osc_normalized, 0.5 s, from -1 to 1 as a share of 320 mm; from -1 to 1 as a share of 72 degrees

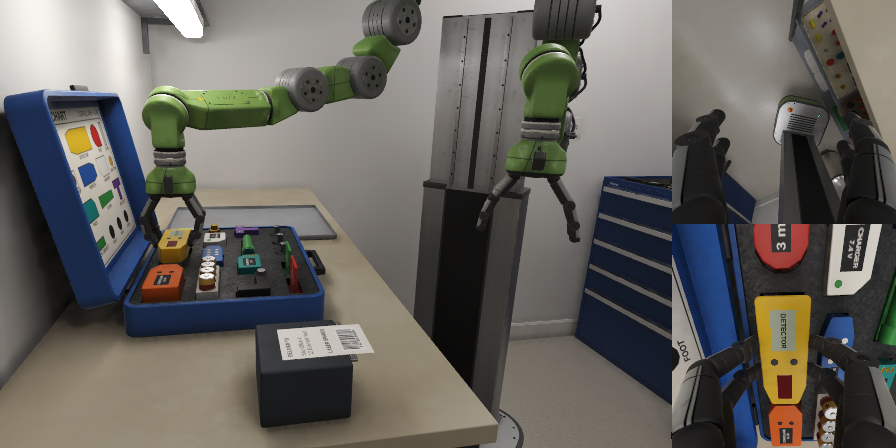R 617 -395 945, 0 -1 -100, -71 70 -1, 48, tips 19 -32 146, 18 32 146, -18 32 146, -18 -32 146. L 370 229 1025, 0 0 -100, 19 -98 0, 126, tips 18 74 147, 18 -74 147, -18 -74 147, -18 74 147. Base. Camera 1199 364 1225, -82 -52 -26, -54 84 3

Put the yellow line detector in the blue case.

[-0.004, -0.005, -0.031, 0.004, -0.001, 0.006, 0.47, 0.000, 0.000, 0.000, 0.000, 0.000, 0.000, 0.000, 0.000, 0.000, 0.000, 0.000, 0.000, 0.000, 0.000, 0.000, 0.000, 0.000, 0.000, -1.00, 0.000, 0.000, 0.000, 0.000, 0.000, 0.000, 0.000, 0.000, 0.000, 0.000, 0.000, 0.000, 0.000, 0.000, 0.000]
